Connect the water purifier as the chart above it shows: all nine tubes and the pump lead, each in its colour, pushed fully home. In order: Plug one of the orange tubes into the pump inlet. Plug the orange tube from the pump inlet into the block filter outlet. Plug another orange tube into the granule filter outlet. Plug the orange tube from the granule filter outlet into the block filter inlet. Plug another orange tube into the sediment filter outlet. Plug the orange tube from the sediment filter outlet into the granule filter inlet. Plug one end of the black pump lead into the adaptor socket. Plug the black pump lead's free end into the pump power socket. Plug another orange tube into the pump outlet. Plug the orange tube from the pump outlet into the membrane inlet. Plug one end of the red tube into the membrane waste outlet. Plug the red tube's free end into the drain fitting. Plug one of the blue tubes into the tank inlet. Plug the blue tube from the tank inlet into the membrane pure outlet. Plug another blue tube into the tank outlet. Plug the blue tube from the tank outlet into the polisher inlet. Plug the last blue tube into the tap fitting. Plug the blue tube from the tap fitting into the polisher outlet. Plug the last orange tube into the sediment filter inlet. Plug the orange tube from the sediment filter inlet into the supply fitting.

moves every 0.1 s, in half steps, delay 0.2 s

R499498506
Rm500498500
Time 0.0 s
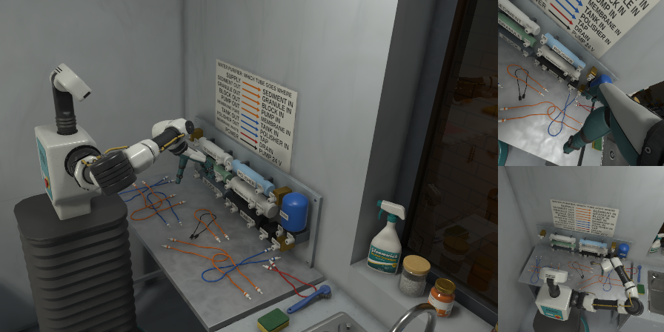C527 R462689601500600500583500556096t515488623i521606624m504606625r487607622l472604602e420640511

Ri498500500m500481499r500489501l500498501
R499496504i496500500m500456485r500458494l502476507
Ri495500500m502446462r502437467l506446496
Rm502461457r503452448l507440467
Ri498500500m502484471l505464455
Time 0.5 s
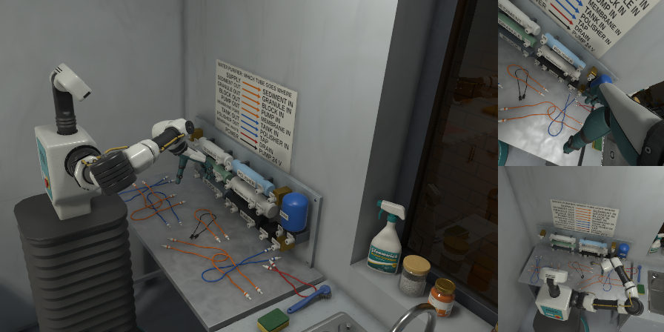C527 R461689601500600500583500556085t515488623i518605624m504570616r487574619l473587608e420641511

Rl501491467
Rm500499494l500501486
Rm500500495r500500498l500501496
Rr500500496l500501497 B497504500
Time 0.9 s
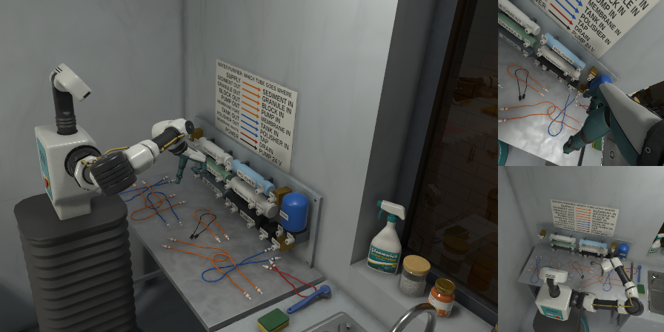C527 R461689601500600500583500556072t515488623i515605624m506543578r490540570l479538563e420641511

B491512500
B484522500
B479527500
B480526500
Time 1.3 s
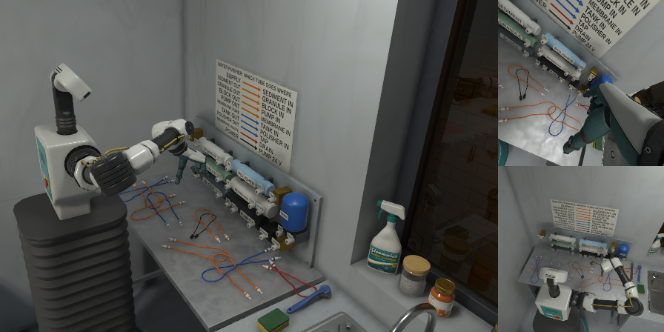C527 R459690602499600500583500556072t515488623i515606624m506543574r490540567l478539560e413639513

B485520500
R512500501
hold
hold
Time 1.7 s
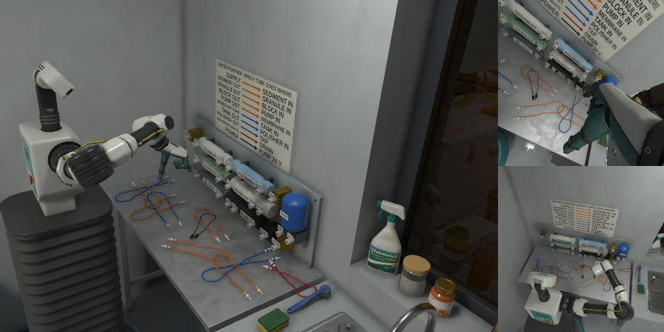C527 R443688607501600500583500556072t515488623i515606624m506543574r490540567l478539560e404642516

hold
hold
hold
hold
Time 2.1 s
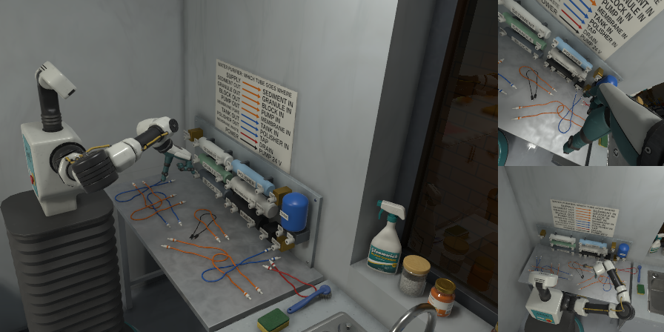C527 R448690605499600501583500556072t515488623i515606624m506543574r490540567l478539560e404641516

hold
hold
hold
hold
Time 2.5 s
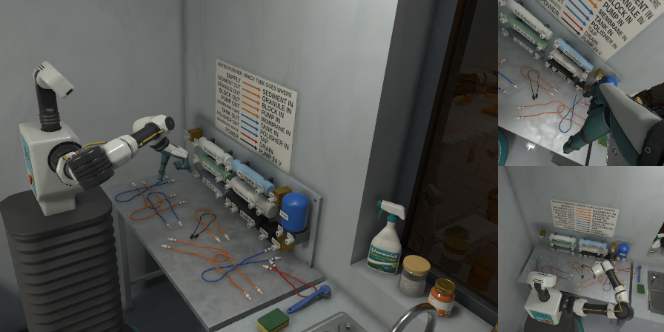C527 R445689606500600500583500556072t515488623i515606624m506543574r490540567l478539560e404641516

hold
R494496509502500500500
R493498513505502503500
R493498515507504508500
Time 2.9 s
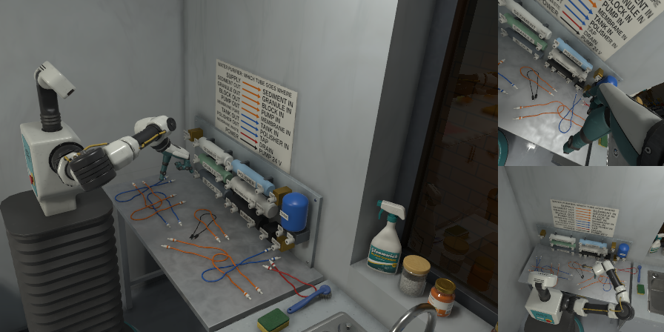C527 R446689606500600500583500556072t515488623i515606624m506543574r490540567l478539560e404641516

R492498519510506510500
R489498524514508513500
R485498530517508516500
R483496531520510519500
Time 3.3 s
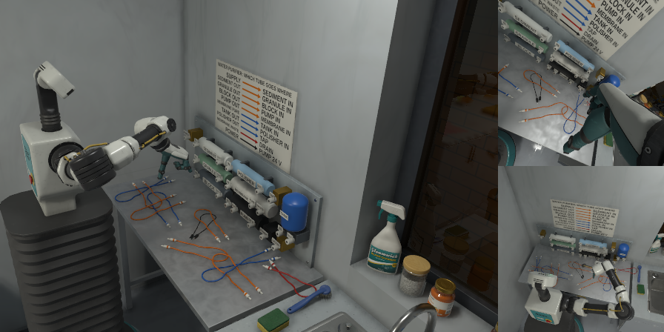C527 R444689609494600507585501553072t515488623i515606624m506543574r490540567l478539560e405641516

R480494535524512522500
R477492538527514526500
R477490540528516531500
R476486544530518533500
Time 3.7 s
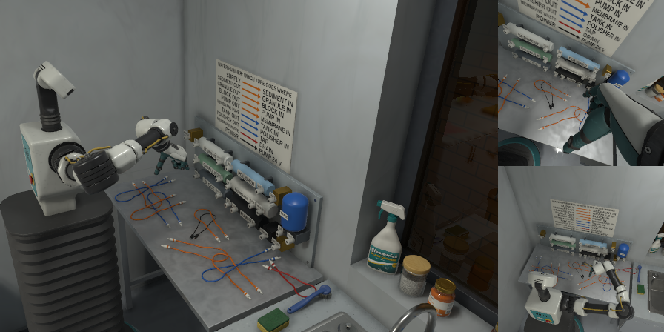C527 R439689616478594526589508546072t515488623i515606624m506543574r490540567l478539560e407645516

R476480546530520539500
R478476546531522544500
R480474545535524547500
R480470543536524553500
